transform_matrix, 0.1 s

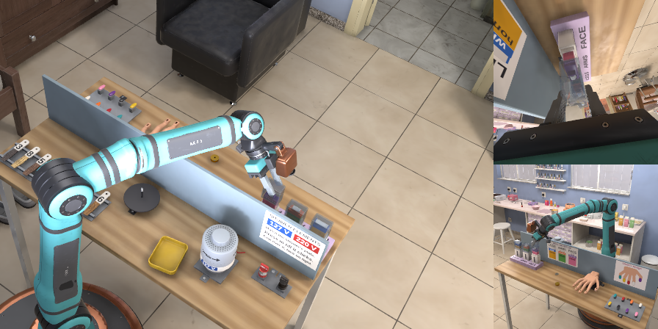R 625 -366 186, 0 -59 -81, 100 0 0, 36. Base. Camera -483 -758 1583, 61 27 -75, 53 -84 13
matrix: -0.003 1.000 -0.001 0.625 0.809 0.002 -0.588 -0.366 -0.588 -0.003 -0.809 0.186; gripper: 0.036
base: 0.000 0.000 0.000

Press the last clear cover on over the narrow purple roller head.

matrix: -0.003 1.000 0.000 0.625 0.809 0.002 -0.587 -0.366 -0.587 -0.002 -0.809 0.165; gripper: 0.029
